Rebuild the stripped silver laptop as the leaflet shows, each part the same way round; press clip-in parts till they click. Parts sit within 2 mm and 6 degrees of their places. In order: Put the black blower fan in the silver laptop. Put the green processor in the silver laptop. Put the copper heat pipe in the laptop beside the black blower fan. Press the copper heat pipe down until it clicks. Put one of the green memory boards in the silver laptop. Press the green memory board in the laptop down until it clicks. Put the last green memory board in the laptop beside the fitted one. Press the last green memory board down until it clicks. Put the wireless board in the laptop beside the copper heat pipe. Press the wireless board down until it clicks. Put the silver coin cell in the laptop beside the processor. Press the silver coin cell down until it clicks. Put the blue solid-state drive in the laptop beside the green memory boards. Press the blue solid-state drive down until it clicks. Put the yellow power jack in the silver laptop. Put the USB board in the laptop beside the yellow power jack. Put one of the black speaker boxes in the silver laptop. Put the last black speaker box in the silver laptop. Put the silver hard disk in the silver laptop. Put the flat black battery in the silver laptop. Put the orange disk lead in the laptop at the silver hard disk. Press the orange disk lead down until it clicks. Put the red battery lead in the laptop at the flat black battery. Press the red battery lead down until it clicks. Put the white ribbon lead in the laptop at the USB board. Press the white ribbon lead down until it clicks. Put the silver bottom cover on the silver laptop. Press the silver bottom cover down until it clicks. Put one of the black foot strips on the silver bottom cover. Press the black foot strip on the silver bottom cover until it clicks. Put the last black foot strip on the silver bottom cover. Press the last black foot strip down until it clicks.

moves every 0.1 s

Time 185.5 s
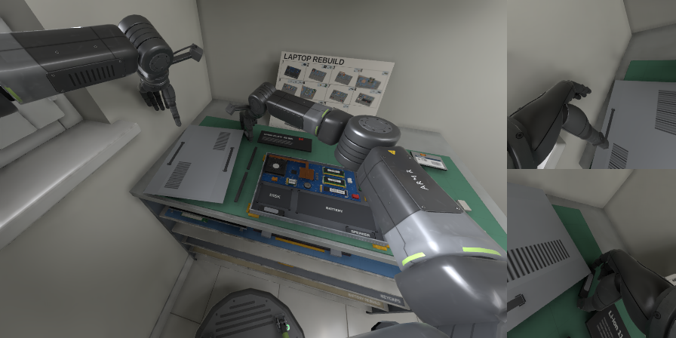C548 R499607400500600500462500592048t515504625i515590626m506543574r490540566l478539559e563555320 L441570372500600500558500419096t515512623i521394624m504394625r487393622l472396602e411521284 E489541

R500499499t499503500
Rt500503500i500497500
Rt500503500i500497500
Rt500499500
Rt500503500i500497500r500500499
Rt501509500i501491500m500500497r500500497l501500498
Rt501515500i501486500
Rm500500497r500500497l501501497
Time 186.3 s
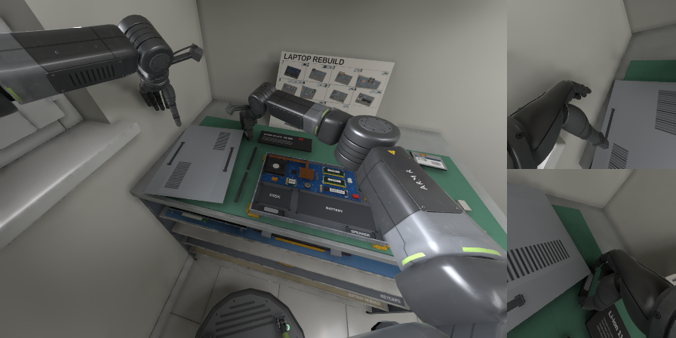C548 R499607400500600500462500593043t515507625i515587626m506543571r490540563l479539557e563555320 L441570372500600500558500419096t515512623i521394624m504394625r487393622l472396602e411521285 E489541

Rt500514499i501485499m500500497r500500497
Rm500500497l501500498
Rm500500497r500500497l500500498
Ri501486500m500500497l500500498
hold
R502498498m500500497r500501497l500501498
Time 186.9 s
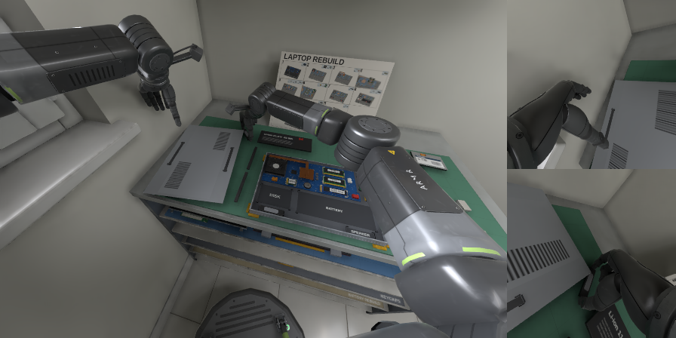C548 R499607400500600500462500593043t515507624i515587625m506543567r490540560l479540554e563555320 L441570372500600500558500419096t515512623i521394624m504394625r487393622l472396602e411521285 E489541

R506498498
R507497498
Rm500501498r500501498l500501498
R501498498
hold
